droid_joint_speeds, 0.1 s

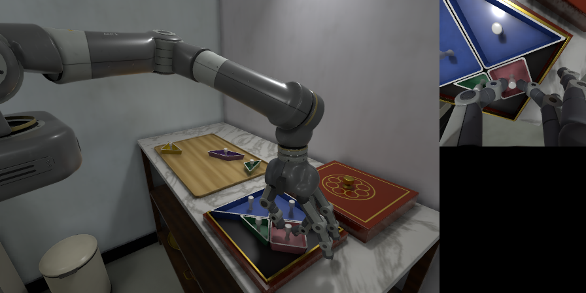R joints -15 87 -73 105 68 84 -32, 485 -321 861, 0 -3 -100, 13 -99 3, 16, tips 0 -21 176, 30 95 177, 0 17 178, -30 94 176. Torso joints 861. Camera 86 -511 1241, 64 67 -38, 70 -71 -5

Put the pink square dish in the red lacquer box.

[0.00, 0.00, 0.00, 0.00, 0.00, 0.00, 0.00, 0.80, 0.000, -0.019, 0.000, 0.000, 0.091, -0.051, 0.000, 0.028, 0.000, 0.000, 0.100, -0.055, 0.000]
